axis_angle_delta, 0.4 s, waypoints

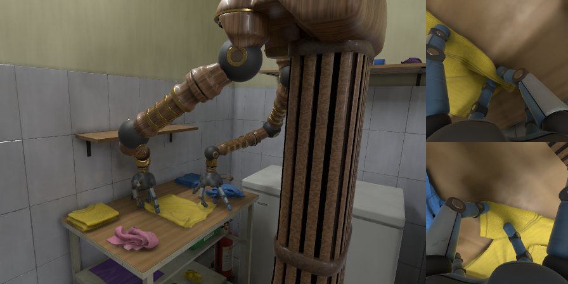R 471 -175 20, 0 0 -100, 19 98 0, 47, tips 0 -33 178, 146 0 157, 0 33 179, -146 0 158. L 735 65 23, 1 -2 -100, 10 99 -2, 1, tips 0 12 181, 116 0 177, 0 -9 182, -115 0 177. Base. Camera -284 890 592, 57 -81 -17, -82 -58 3

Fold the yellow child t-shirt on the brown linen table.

right position: 0.0 0.0 0.0; gripper: 4.8; thumb: 0.0 -0.1 0.1; index: -0.1 0.0 0.0; middle: 0.0 0.1 0.0; ring: 0.0 0.0 0.0
left position: 0.1 -0.2 0.8; rotation: 0.98 -0.17 0.04 0.1; gripper: 0.0; thumb: 0.0 -1.3 -0.7; index: -0.1 0.0 0.0; middle: 0.0 1.6 -0.9; ring: 0.0 0.0 0.0
base: 0.0 0.0 0.0
